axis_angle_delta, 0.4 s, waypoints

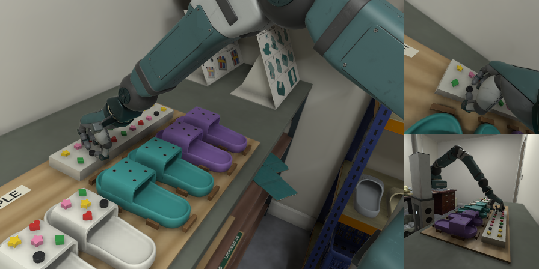R 160 -685 37, 4 -2 -100, 6 -100 2, 14, tips 17 27 107, 17 67 108, 6 44 74. Base. Camera 496 -75 518, -66 -57 -50, -71 68 16

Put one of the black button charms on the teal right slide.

position: 0.0 0.0 -0.8; rotation: -0.44 0.72 -0.54 0.1; gripper: 1.4; thumb: 0.0 0.0 0.0; index: 0.0 0.0 0.0; middle: 0.0 0.0 0.0
base: 0.0 0.0 0.0
